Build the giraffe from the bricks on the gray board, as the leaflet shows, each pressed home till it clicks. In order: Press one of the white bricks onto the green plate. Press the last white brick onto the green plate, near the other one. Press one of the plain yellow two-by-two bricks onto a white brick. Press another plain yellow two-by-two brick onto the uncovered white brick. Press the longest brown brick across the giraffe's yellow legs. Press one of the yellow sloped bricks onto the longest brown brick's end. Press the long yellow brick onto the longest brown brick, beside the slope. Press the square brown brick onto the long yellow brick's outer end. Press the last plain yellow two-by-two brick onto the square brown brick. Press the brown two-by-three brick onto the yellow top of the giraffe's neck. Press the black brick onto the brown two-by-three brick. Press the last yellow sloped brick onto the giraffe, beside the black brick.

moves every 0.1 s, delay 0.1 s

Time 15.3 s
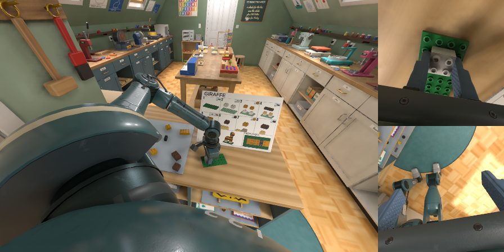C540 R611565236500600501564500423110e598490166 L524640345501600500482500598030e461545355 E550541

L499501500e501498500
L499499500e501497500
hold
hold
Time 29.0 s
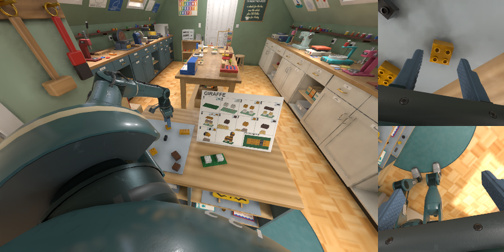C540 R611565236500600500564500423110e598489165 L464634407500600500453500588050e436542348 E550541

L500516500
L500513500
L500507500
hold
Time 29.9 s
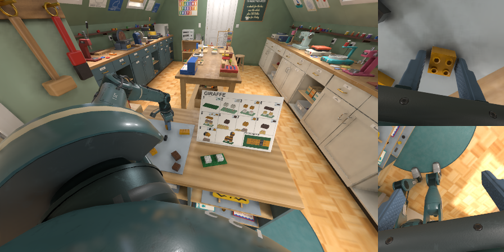C540 R611565236500600500564500423110e598489165 L464639407500600500453500588038e439544349 E550541

hold
hold
L500498500
L500491500
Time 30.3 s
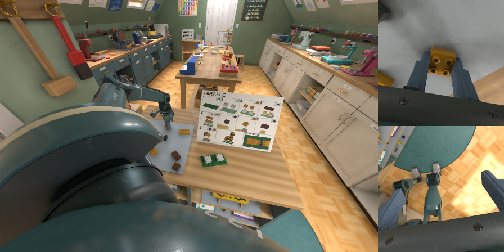C540 R611565236500600500564500423110e598489165 L464639407500600500453500588030e439544349 E550541

L501482499
L506473494500501500500
L512468487500502500500
L521474477500503500500
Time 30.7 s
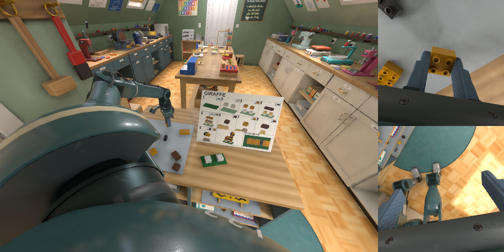C540 R611565236500600500564500423110e598489165 L467628404500600500454500589030e432540346 E550541

L530484469500504500500
L534493465499505500500
L535498463499506500500
L535500463499506500500
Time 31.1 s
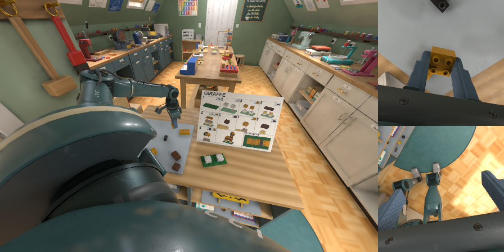C540 R611565236500600500564500423110e598489165 L481624390500600500461500592030e429539344 E550541

L535500463499505500500
L535499464500505500500e511497507
L535499464500505500500e514496508
L535500464499505499500e518498509
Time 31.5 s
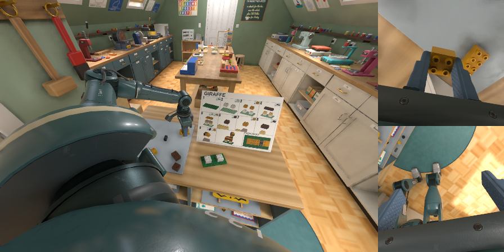C540 R611565236500600500564500423110e598489165 L497624374500600500468500595030e433539347 E550541

L536500463499506499500e521500509
L536499463500506500500e524498510
L535500463500505500500e528498510
L533502466499505500500
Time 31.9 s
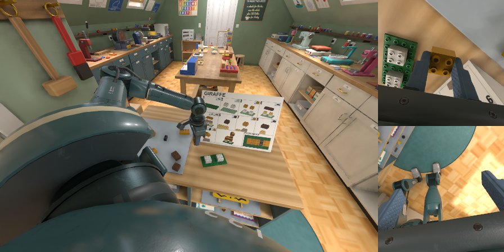C540 R611565236500600500564500423110e598489165 L513623357500600500476500597030e444538351 E550541

L529504470499505500500
L523509476
L518514481500502499500
L510516489500502499500
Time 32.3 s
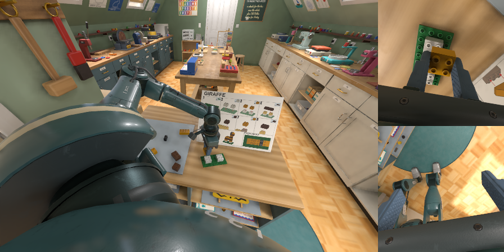C540 R611565236500600500564500423110e598489165 L523627346500600499481501598030e456540354 E550541

L504515496
L501509499
L500503500
hold
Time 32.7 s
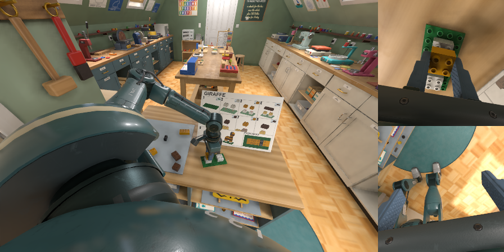C540 R611565236500600500564500423110e598489165 L524632345500600499482501598030e458542354 E550541

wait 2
L499501500
L498502500
L498503500
L499503500
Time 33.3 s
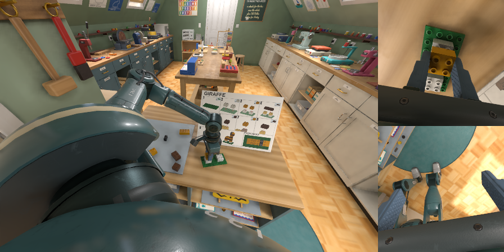C540 R611565236500600500564500423110e598489165 L524632345501600499482501598030e458542354 E550541

L500504500
L500506499
L500508500e504499501
L500508500
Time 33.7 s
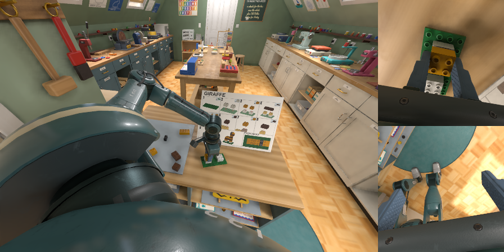C540 R611565236500600500564500423110e598489165 L524634345501600499482501598030e459542354 E550541

L500510500
L500512500
L500513500
L500512500
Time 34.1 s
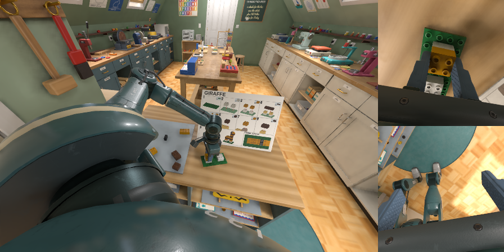C540 R611564236500600501564501423110e598489166 L524634345500600500482500598030e460541355 E550541

L500506500
L500501500
L500500500
hold
